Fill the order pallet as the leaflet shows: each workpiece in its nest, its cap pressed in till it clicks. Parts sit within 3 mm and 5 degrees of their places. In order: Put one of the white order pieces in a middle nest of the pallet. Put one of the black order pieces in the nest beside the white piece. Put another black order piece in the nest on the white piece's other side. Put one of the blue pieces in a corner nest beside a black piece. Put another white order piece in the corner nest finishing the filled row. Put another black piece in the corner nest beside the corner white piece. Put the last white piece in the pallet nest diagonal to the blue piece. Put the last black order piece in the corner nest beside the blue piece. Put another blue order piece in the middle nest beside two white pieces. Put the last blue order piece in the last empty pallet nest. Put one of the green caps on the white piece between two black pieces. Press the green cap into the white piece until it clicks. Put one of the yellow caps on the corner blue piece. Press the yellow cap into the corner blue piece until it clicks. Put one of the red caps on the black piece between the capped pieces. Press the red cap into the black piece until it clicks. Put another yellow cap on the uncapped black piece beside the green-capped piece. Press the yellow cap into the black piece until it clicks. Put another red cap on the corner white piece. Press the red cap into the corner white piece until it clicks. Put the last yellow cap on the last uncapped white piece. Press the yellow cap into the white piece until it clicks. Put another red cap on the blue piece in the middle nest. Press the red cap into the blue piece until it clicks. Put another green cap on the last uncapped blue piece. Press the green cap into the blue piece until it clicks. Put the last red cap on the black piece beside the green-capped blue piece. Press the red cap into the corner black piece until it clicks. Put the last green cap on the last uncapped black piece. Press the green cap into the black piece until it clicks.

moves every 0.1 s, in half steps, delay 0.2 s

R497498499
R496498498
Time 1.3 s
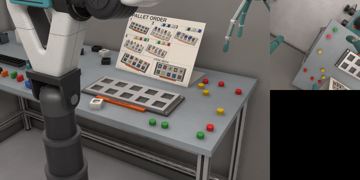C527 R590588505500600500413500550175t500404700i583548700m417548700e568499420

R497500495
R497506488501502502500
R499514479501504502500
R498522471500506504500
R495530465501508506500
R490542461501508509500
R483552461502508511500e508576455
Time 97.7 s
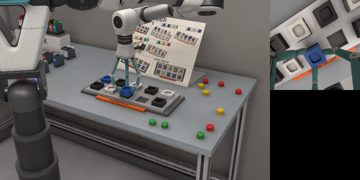C527 R488655561500600499497499400046t500470699i523514698m472516699e553551509

R496510500502498502500
R498514500
R498518498
R498516498
hold
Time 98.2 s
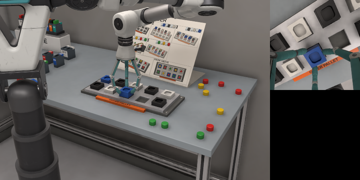C527 R488657561499600501499501400046t500470699i523514698m472516699e553552509

R498504498t499513497i491494498m516487495
hold
hold
hold
Rt500506499i495497499m508493498
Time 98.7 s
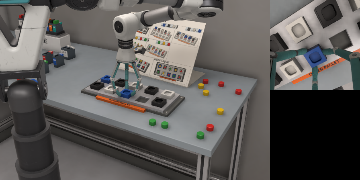C527 R488659561499600501499501400049t500469699i524515699m471517700e553553509

R498496498t500501500i500500501m500500501
Rt500499500i501500500m499500500
Rt500499500i501501500m499501500
R496494498t500498499i502501499m499501499
R496488500t500498500i502501500m498501500
R496474500t500491500i509505500m493504500
R488460501t500490501i511506501m492504501
R459450511500498500500m494503500
R422448522500496500500
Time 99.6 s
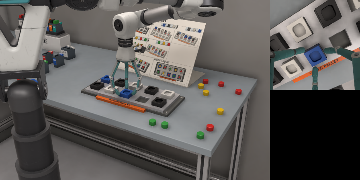C527 R488656561499600501499501400067t500459699i533520699m465521699e553551509

R389460534500494500500
R371474541500492500500i501500500
R363486540500492498500
R361492542500492498500
R361496542500492498500e406582605
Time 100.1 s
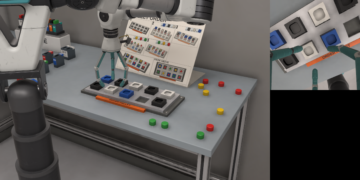C527 R468649568498600501503501400073t500457700i537521699m462522699e545566523

R361496542500492500500
R361496542500492500500
R361496540500492500500
R361498542502492498500
R361498542502492498500
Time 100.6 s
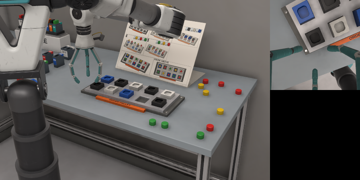C527 R443649576499600500508500400073t500457700i537521699m462522699e528580541

R361498542502492500500
R361498542500492500500
R363496542500492500500
R361498542500492500500
R361498542502492500500
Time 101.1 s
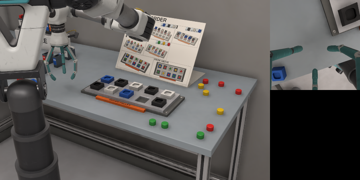C527 R412649586499600499514499401073t500457700i537521699m462522699e497588560

R361500540502494500500
R363506540502494500500
R371514539502492500500
R400528529502492500500
R432534519502492500500
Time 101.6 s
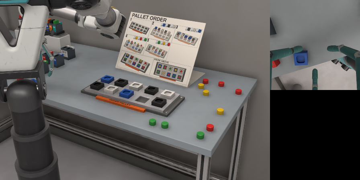C527 R385650594500600499519499402073t500457700i537521699m462522699e469587568

R465530507
hold
hold
hold
hold
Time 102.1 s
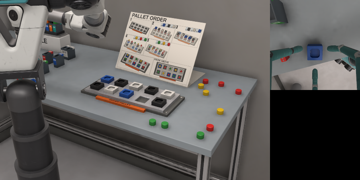C527 R376655597500600499522499403073t500457700i537521699m462522699e460587568

R498526498t500503500i498499500m502499500
R496550498t500508500i493496500m507496500
R496550498t500512500i490494500m510494500
R496530498t500512500i490494500m510494500
R498510498t500501500i498499500m502499500
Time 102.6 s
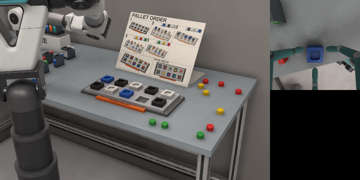C527 R376661597500600499522499403059t500465700i531518700m469518699e460589567

Rt500504498i493496498m506497498
Rt500510497i486491496m511494497
Rt500514497i483489495m516491496
Rm512493497
R498494498i486488496
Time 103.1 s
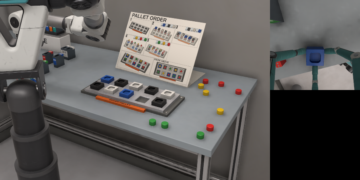C527 R376663597500600500522500403046t500470699i526517699m477514698e460590567

R498480498
R502458496i486487495
R519430491500498500500
R541412483500496500500e547480511
R574418471500494500500
R603436459500492500500
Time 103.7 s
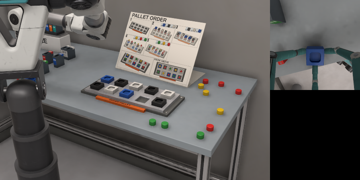C527 R377658597500600500522500403046t500469699i526516699m477514698e461588568

R624462451500492500500
R634480450500492498500
R636490448498492498500i486486496
R636496448498492498500
R636498446498492498500
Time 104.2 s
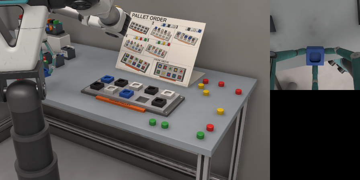C527 R399646589499600501528501404046t500469699i526516699m477513698e488586565

R636498446498492498500
R636498446498492498500
R636496448498492500500
R636498448498492500500
R636496448500492500500
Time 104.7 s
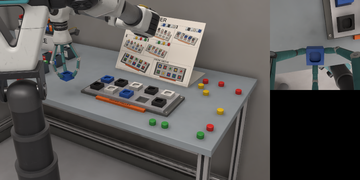C527 R425646580500600501532501405046t500469699i527515699m478514698e510583555

R636498446500492498500
R636496446500492498500i486486495m509493497
R636498448498492498500
R636498448498492500500
R636496448498494500500
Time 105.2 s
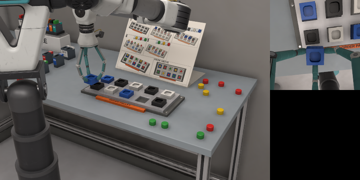C527 R453646570500600501538501407046t500469699i527515699m478513698e535573536

R636496446498494500500
R636498448500494500500
R634502448500492500500
R632514450500492500500m508493497
R624526453500492498500
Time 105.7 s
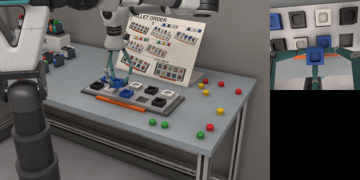C527 R484646558500600500543500410046t500469699i527515699m478513698e554546507

R593542465500492498500
R558548476500492498500
R525538488m507494498
hold
hold
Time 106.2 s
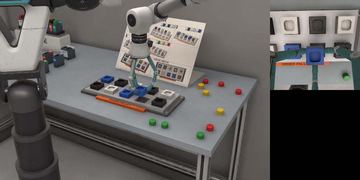C527 R504653551500600500548500412046t500469699i527515699m478513698e557534497

hold
hold
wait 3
R496498500
Rt501513497i485486495m506494498
hold
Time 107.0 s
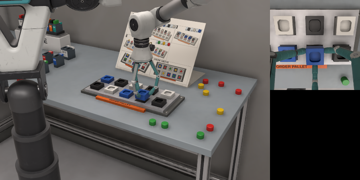C527 R505655550500600500548499412046t500469699i527515699m478513698e557534498

R496496498
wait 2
R496500498502500500500
R496504498502502500500
R496510496
R496514496
